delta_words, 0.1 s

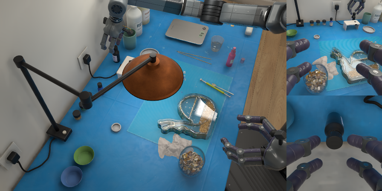R -178 947 1029, -22 97 9, -38 0 -92, 42, tips 22 -31 176, 22 31 176, -22 31 176, -22 -31 176. L 276 760 411, -71 35 61, 63 -5 77, 80, tips 22 50 176, 22 -49 176, -22 -49 176, -22 49 176. Camera 1054, -1 80 60, 100 2 0

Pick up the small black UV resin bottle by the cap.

R up 1 tipaway 0 close 3t500503500i500497500m500497500r500503500 L right 0 open 1t500501500i500500500m500500500r500500500
